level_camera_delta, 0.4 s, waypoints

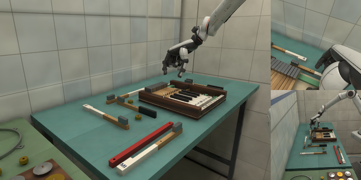R 197 240 1010, -24 94 -25, -72 1 70, 44, tips 21 21 177, 21 112 178, 8 61 105, -14 59 91, -30 56 82. Base. Camera 350, 0 31 95, 100 1 0

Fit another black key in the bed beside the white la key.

R599518586500499500500t500500500i500500500m500500501r500499501l501499503 B500500500
